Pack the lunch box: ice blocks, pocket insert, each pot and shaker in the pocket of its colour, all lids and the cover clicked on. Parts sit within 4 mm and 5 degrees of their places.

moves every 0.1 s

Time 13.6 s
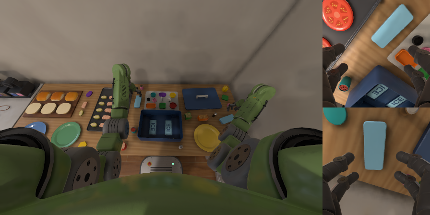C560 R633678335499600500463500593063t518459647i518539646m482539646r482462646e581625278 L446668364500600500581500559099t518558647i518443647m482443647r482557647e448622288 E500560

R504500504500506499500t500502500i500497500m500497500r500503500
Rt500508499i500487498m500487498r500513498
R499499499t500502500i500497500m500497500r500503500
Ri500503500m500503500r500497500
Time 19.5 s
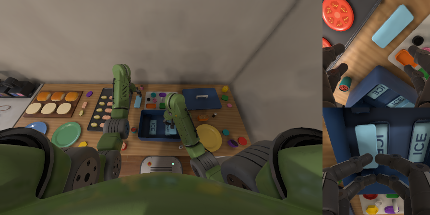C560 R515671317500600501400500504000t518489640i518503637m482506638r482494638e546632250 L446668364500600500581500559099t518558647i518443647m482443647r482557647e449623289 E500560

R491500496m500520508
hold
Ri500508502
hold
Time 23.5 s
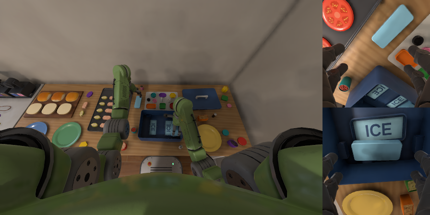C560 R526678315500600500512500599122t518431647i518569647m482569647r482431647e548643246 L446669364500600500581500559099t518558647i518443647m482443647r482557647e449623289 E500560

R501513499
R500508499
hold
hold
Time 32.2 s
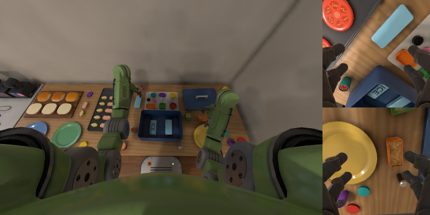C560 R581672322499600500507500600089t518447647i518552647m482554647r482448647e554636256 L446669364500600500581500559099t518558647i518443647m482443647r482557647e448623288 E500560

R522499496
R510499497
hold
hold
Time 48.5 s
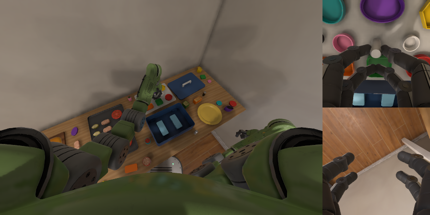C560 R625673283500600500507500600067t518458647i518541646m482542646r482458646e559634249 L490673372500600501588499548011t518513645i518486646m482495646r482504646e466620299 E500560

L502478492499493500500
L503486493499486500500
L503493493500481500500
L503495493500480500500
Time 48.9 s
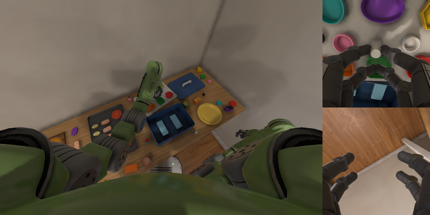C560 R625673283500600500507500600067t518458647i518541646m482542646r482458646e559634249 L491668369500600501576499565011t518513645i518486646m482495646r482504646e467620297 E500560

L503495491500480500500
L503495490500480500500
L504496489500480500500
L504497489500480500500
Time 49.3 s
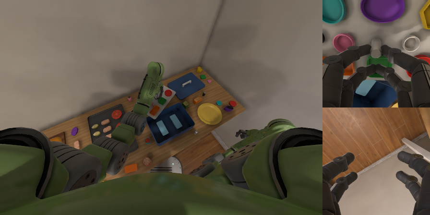C560 R625673283500600500507500600067t518458647i518541646m482542646r482458646e559634249 L493667366500600501555499584011t518513645i518486646m482495646r482504646e467622295 E500560

L505498489500481500500
L505498488500481500500
L505498488500480500500
L504499488499480500500
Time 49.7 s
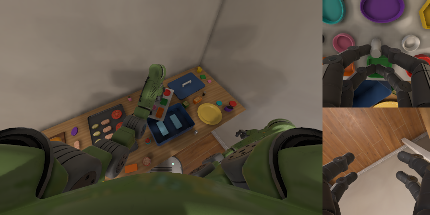C560 R625673283500600500507500600067t518458647i518541646m482542646r482458646e559634249 L495667361500600501529499596011t518513645i518486646m482495646r482504646e468624292 E500560

L504498489500480500500
L505498489500480500500
L505499488500480500500
L504499489500481500500
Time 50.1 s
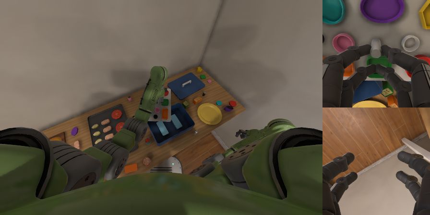C560 R625673283500600500507500600067t518458647i518541646m482542646r482458646e559634249 L497667357500600501501499600011t518513645i518486646m482495646r482504646e468626289 E500560

L504499489500480500500
L504498489500480500500
L505498488499480499500
L505498489500481500500
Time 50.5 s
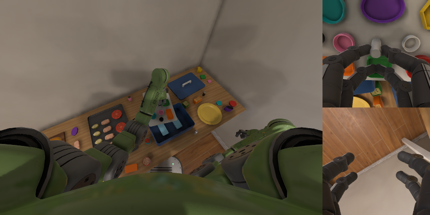C560 R625673283500600500507500600067t518458647i518541646m482542646r482458646e559634249 L500666353501600500473500596011t518513645i518486646m482495646r482504646e469628286 E500560

L504499489500480500500
L504499489500480500500
Re500501500 L505499489500480500500e500498494
L505498489500481500500
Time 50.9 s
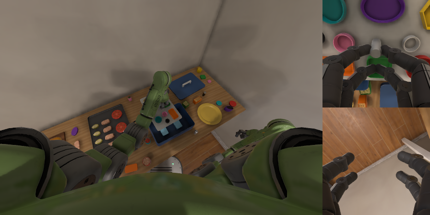C560 R625674283500600500507500600067t518458647i518541646m482542646r482458646e559635249 L502667349500600501447499585011t518513645i518486645m482495646r482504646e469630283 E500560

L504498489499481500500
L504499489499480500500
L504499489500480500500
L505499489500480500500
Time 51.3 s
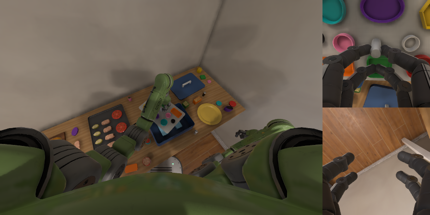C560 R625674283500600500507500600067t518458647i518541646m482542646r482458646e559635249 L504667345500600501425500566011t518513645i518486646m482495646r482504646e469631281 E500560

L505498488500480500500
L505498489500480500500
L504499489500481499500
L504499489499481499500
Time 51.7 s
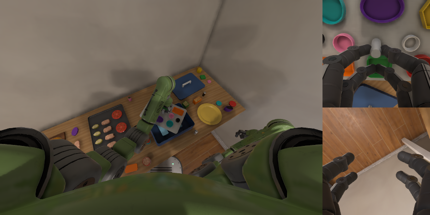C560 R625674283500600500507500600067t518458647i518541646m482542646r482458646e559635249 L506667340500600501410500543011t518513645i518486646m482495646r482504646e469632278 E500560

L504498489499480500500
L505498489500480500500
L505499489500480500500
L504499488500480500500
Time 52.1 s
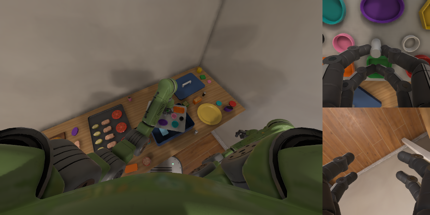C560 R625674283500600500507500600067t518458647i518541646m482542646r482458646e559635249 L508667336500600500401500515011t518513645i518486646m482495646r482504646e469633276 E500560

L504498489500480500500
L504498489500481500500
L504499489499480499500
L505500488499480499500
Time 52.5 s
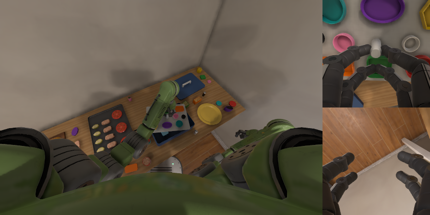C560 R625674283500600500507500600067t518458647i518541646m482542646r482458646e559635249 L510667332500600500401500487011t518513645i518486646m482495646r482504646e469632273 E500560

L505499489500480500500
L504498490500482500500
L502498493500488500500
hold
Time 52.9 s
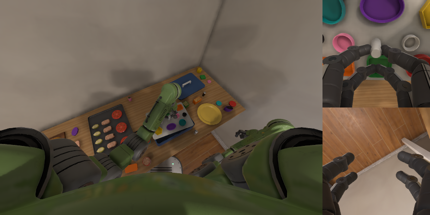C560 R625674283500600500507500600067t518458647i518541646m482542646r482458646e559635249 L512667329500600500406500466011t518513645i518486646m482495646r482504646e469632271 E500560

hold
hold
hold
L501499496500493499500
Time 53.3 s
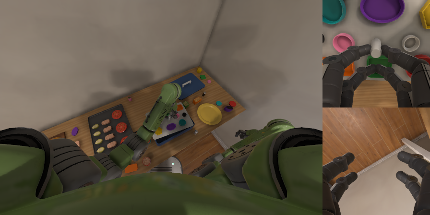C560 R625674283500600500507500600067t518458647i518541646m482542646r482458646e559635249 L512667329500600500406500465011t518513645i518486646m482495646r482504646e469632271 E500560

L503499492500487499500
L502499493500490500500
L500498497
hold
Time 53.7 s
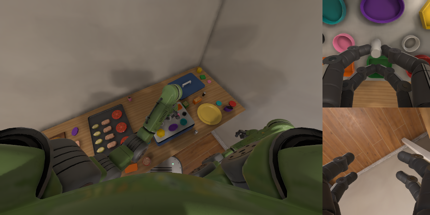C560 R625674283500600500507500600067t518458647i518541646m482542646r482458646e559635249 L513667327500600500411500455011t518513645i518486646m482495646r482504646e469633270 E500560

hold
L499505499499500499500
L499512499e498505499
L499515499e497504497
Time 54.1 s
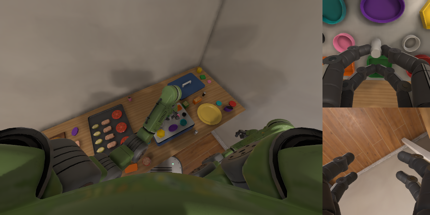C560 R625674283500600500507500600067t518458647i518541646m482542646r482458646e559635249 L513670327501600499411500455011t518513645i518486646m482495646r482504646e469634270 E500560

L499516499e497503496
L499516498e497504495
L499516499
L498517499t500479489i500534480
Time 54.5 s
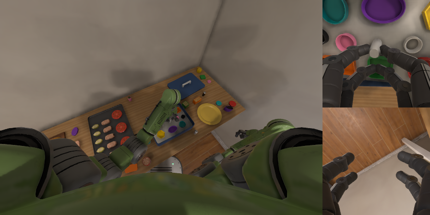C560 R625674283500600500507500600067t518458647i518541646m482542646r482458646e559635249 L513677327501600499411500455011t518511645i518484646m482495646r482504646e467635268 E500560

L498517499i500536479
L497517499
L497516498
L497515499t500482491i500536478
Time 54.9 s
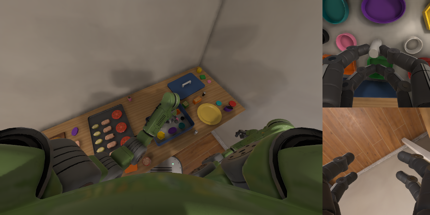C560 R625674283500600500507500600067t518458647i518541646m482542646r482458646e559635249 L513684327501600499411500455011t519511645i518484647m482495646r482504646e467638267 E500560

L498512499i500537477
L498507499
Lt500479489i500535480
hold
hold
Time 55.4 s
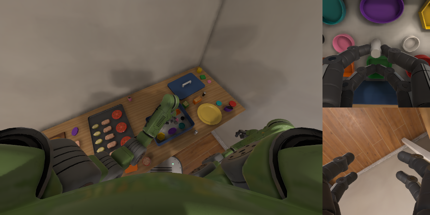C560 R625674283500600500507500600067t518458647i518541646m482542646r482458646e559635249 L513687327501600499411501455013t519513646i518485646m482494646r482505647e466639267 E500560

Lt500489495i500518492m500519490r500481490
Lt500501500i500501500m500501500r500499500
Li500499500m500499500r500501500
L499500499t500501500i500499500m500499500r500501500
Lt500501499i500499499m500499499r500501499
Lt500502499i500498499m500498499r500502499
Lt500507500i500494500m500490500r500509499
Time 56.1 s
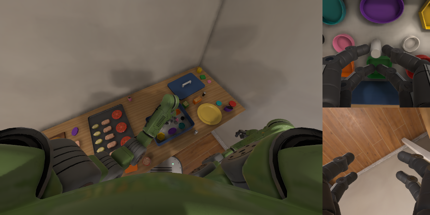C560 R625674283500600500507500600067t518458647i518541646m482542646r482458646e559635249 L513687327501600499411501455018t519516645i518482645m482491646r482508646e466639267 E500560

Lt500506501i500494501m500489501r500512500
Lt500503501i500497501
Lt500499501i500500501
Li500503500
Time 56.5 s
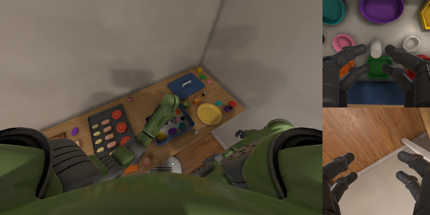C560 R625674283500600500507500600067t518458647i518541646m482542646r482458646e559635249 L513687327501600499411501455026t519520647i518478647m482481647r482519647e466639267 E500560

Li500503500
hold
hold
L499490500
L497480501
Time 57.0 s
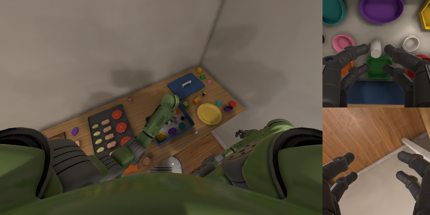C560 R625674283500600500507500600067t518458647i518541646m482542646r482458646e559635249 L513686327501600499411501455023t519519647i518481646m482481647r482519647e466638267 E500560

L486473508500502500500
L473474516500503500500
L461483524500504500500
L455493528500505500500m500499500r500501500
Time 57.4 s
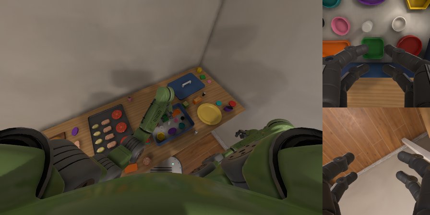C560 R625674283500600500507500600067t518458647i518541646m482542646r482458646e559635250 L503676333501600500409501458023t519519647i518481646m482481647r482519647e464635270 E500560

L453500530500506501500
L453501530500506501500
L453502530501506501500
L453502530501506501500t500501500i500499500
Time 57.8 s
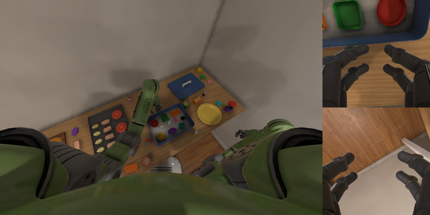C560 R625674283500600500507500600067t518458647i518541646m482542646r482458646e560635249 L485677346501600499406501466023t519519647i518481646m482480647r482520647e460634275 E500560

L453503530501505500500
L453504529500505500500
L453505529501505501500
L453504530501505501500
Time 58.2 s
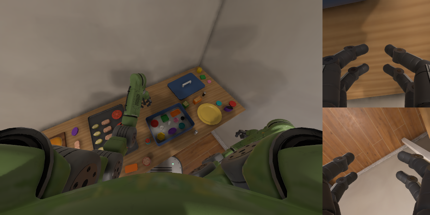C560 R625674283500600500507500600067t518458647i518541646m482542646r482458646e560635249 L466679358501600499404501473025t519520647i518480646m482480647r482520647e455631284 E500560

L453505530501504501500
L454505529501505501500m500499500
L454505529501505500500
L454505529501505500500
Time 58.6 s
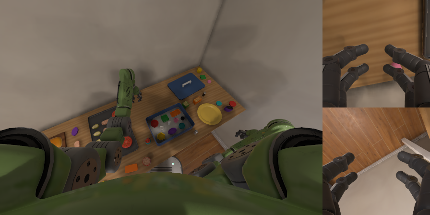C560 R625674283500600500507500600067t518458647i518541646m482542646r482458646e560635249 L447681371501600499402500480025t519520647i518480646m482480647r482520647e448626295 E500560

L456505528501505501500
L460504525501504501500
L471503519501503500500
L481501512501502500500
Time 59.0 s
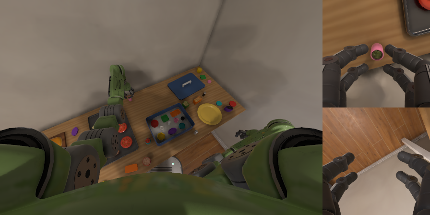C560 R625674283500600500507500600067t518458647i518541646m482542646r482458646e560635249 L431683381501600499401501486025t519520647i518480646m482479647r482520647e441618305 E500560

L492500505
hold
hold
hold
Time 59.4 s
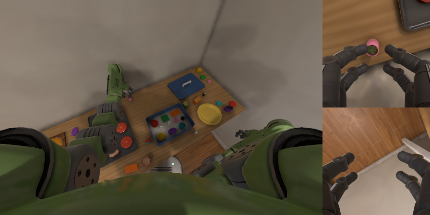C560 R625674283500600500507500600067t518458647i518541646m482542646r482458646e560635249 L429683383500600500401500487025t519520647i518480646m482479647r482520647e440616307 E500560

hold
hold
L502507500
L504514500
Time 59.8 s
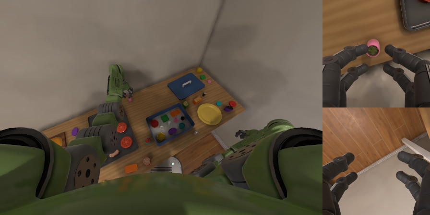C560 R625674283500600500507500600067t518458647i518541646m482542646r482458646e560635249 L430685383500600500401500487025t519520647i518480646m482479647r482520647e440616307 E500560

L505521501
L504522501501501501500
L502519500
L501513499501500500500
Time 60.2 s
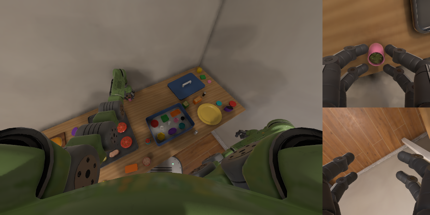C560 R625674283500600500507500600067t518458647i518541646m482542646r482458646e560635249 L431694384499600500401499487025t519520647i518480646m482479647r482520647e441616308 E500560

L500506499
hold
hold
Lt500497500i500502500m500503500r500497500
Lt500495500i500505500m500506500r500495500
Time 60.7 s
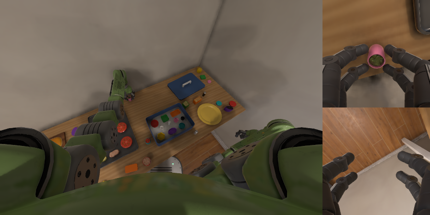C560 R625674283500600500507500600067t518458647i518541646m482542646r482458646e560635249 L431695384500600500401500487022t519519647i518481646m482481647r482519647e441616309 E500560

Lt500495500r500495500
Lt500495500i500505500m500506500r500495500
Lt500495500i500505500m500506500r500495500
Lt500495500i500505500m500506500r500495500
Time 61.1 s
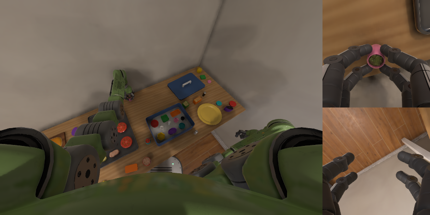C560 R625674283500600500507500600067t518458647i518541646m482542646r482458646e560635249 L431695384500600500401500487010t519512647i518487647m482488647r482513647e441616309 E500560

Lt500495500i500505500m500506500r500495500
Lt500500499i500505500m500501500r500494500
Lt500497498i500504498m500505497r500496498
Lt500493497i500508496m500510495r500491496
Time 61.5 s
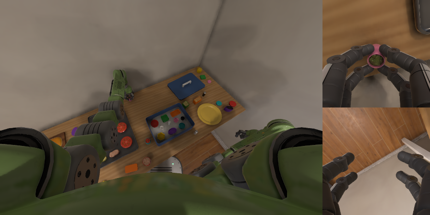C560 R625674283500600500507500600067t518458647i518541646m482542646r482458646e560635249 L431695384500600500401500487006t519511646i518489647m482490647r482510647e441616309 E500560

Lt500488496i500514494m500516493r500486493
hold
hold
hold
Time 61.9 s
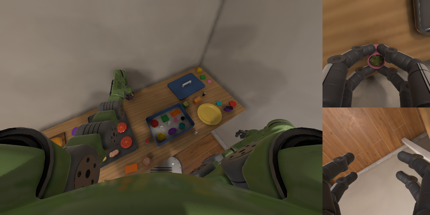C560 R625674283500600500507500600067t518458647i518541646m482542646r482458646e560635249 L431695384500600500401500487001t519508646i518491646m482493646r482509646e441616309 E500560

L503490497500501500500
L508481494500502500500
L520476487500507500500
R500499499 L532477481500513500500
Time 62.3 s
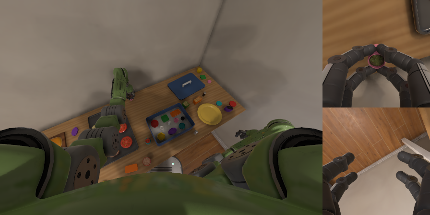C560 R625674283500600500507500600067t518458647i518541646m482542646r482458646e560635249 L437688381500600501400500494000t520507646i518492646m482495645r482507646e443619305 E500560

L540480477500517500500
L543483476499518500500
L545485475499518500500
L546485474499518500500
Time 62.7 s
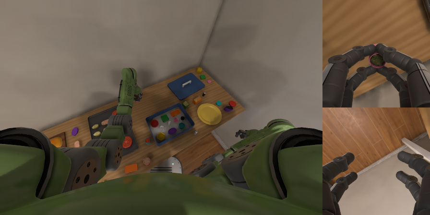C560 R625674283500600500507500600067t518458647i518541646m482542646r482458646e560635249 L454681371499600501402499519000t521505645i518492646m482495645r482507646e450626295 E500560

L547485473499517500500
L547485473499515499500
L546485474499516499500
L546486474499517500500
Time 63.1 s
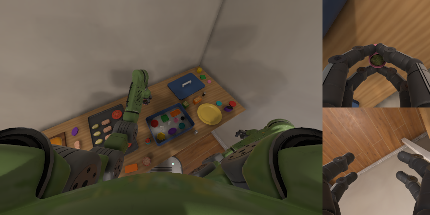C560 R625674283500600500507500600067t518458647i518541646m482542646r482458646e560635249 L473674361500600501409499540000t521505645i518492646m482495645r482507646e457628287 E500560

L546488474500519500500
L547490474500519500500
L547492473499518499500
L548494473499517500500
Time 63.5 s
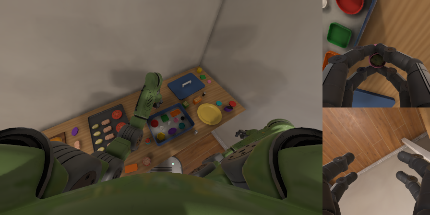C560 R625674283500600500507500600067t518458647i518541646m482542646r482458646e560635249 L492671350500600501422499563000t521505645i518492646m482495645r482507646e463628281 E500560

L548495473499516500500
L548497473500516499500
L547498473500516499500
L546499473500515499500
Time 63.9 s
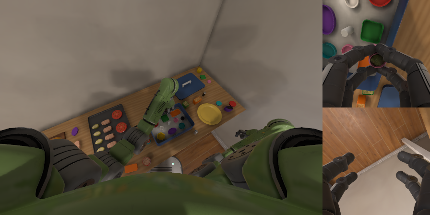C560 R625674283500600500507500600067t518458647i518541646m482542646r482458646e559635249 L512670339499600501438499579000t521505645i518492646m482495645r482507646e470628277 E500560

L545499475499515499500
L541500477499514499500
L530500482500511500500
L519499488500507500500
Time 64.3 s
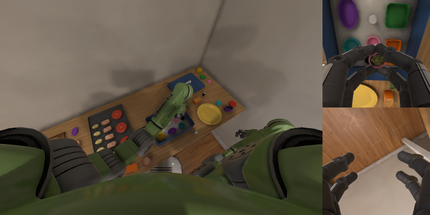C560 R625674283500600500507500600067t518458647i518541646m482542646r482458646e559635249 L527670331499600501453499588000t521505645i518492646m482495645r482507646e477627275 E500560

L508499494
L501499498500501499500
hold
hold
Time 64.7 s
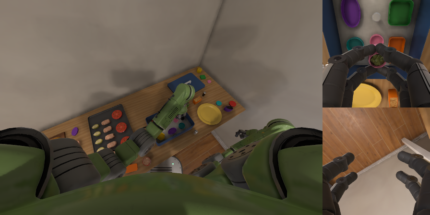C560 R625674283500600500507500600067t518458647i518541646m482542646r482458646e559635249 L529670330500600501455499589000t521505645i518492646m482495645r482507646e478627275 E500560

L500508499500500499500
L501518499
L500526499
L499529500
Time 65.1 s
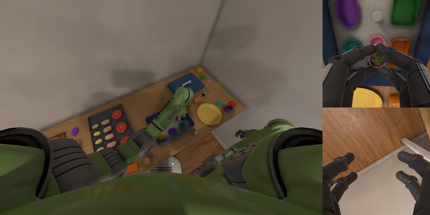C560 R625674283500600500507500600067t518458647i518541646m482542646r482458646e559635249 L529678330500600500455500589000t521505645i518492646m482495645r482507646e477629275 E500560

L499526499
L499520499
L499514499
L499510499
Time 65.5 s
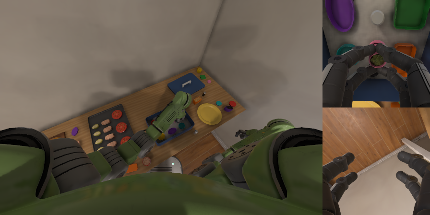C560 R625674283500600500507500600067t518458647i518541646m482542646r482458646e559635249 L529686330500600500455500589000t521505645i518492646m482495645r482507646e477632274 E500560

L499505499t499499499i500506497m500504498r500494497
Lt499507500i500496499m500494500r500504499
Lt499512501i500490501m500487501r500510501
Lt498513502i500488502m500486502r500511502
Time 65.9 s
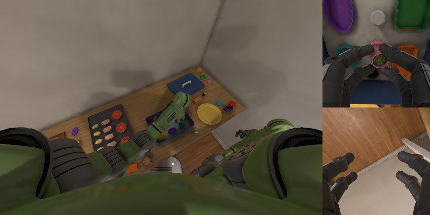C560 R625674283500600500507500600067t518458647i518541646m482542646r482458646e559635249 L529687330501600500455500589011t521513645i518487646m482487645r482513646e476632274 E500560

Lt497511502r500510502
Lt497508501i500496500m500496501r500508501
Li500499500r500507501
hold
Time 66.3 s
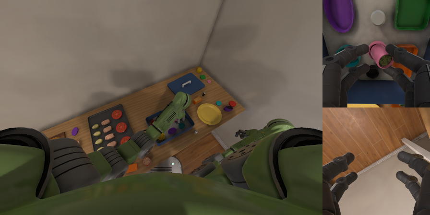C560 R625674283500600500507500600067t518458647i518541646m482542646r482458646e559635249 L529687330501600500455500589025t520522647i518481647m482481647r482520646e476632274 E500560

Li500502499m500502499r500502500
Lt499495499i500507498m500507498r500494499
Lt499491497i500512496m500512496r500488496
Lt499490497i500512496m500512496r500487496
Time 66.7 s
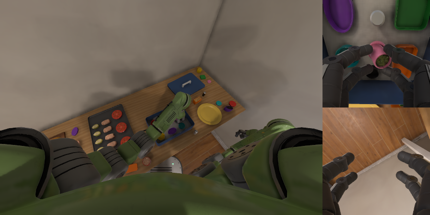C560 R625674283500600500507500600067t518458647i518541646m482542646r482458646e559635249 L529687330501600501455500589012t520517645i518489644m482490644r482512644e476632274 E500560

Lt499494498i500505498m500505498r500494498
L500500497504500502500t499498500i500500501m500500501r500501501
L501501495508500504500t499500500i500498501m500496502r500504502
L502501494510500505500t499501500i500497501m500495502r500505502
